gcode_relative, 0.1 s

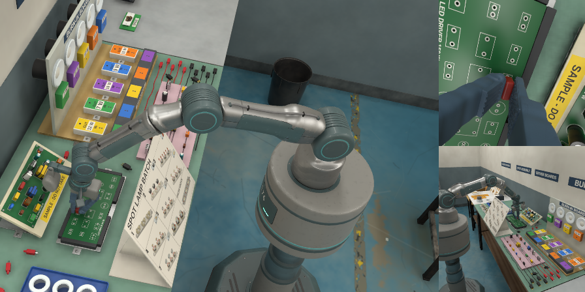R 773 -77 41, 13 -5 -99, 93 -35 14, 10. Base. Camera 771 1005 1523, -25 -64 -73, -96 22 15

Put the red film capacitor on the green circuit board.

G91 G1 X0.4 Y-0.2 Z-0.5 A0.0 B0.0 C0.0 S7.7
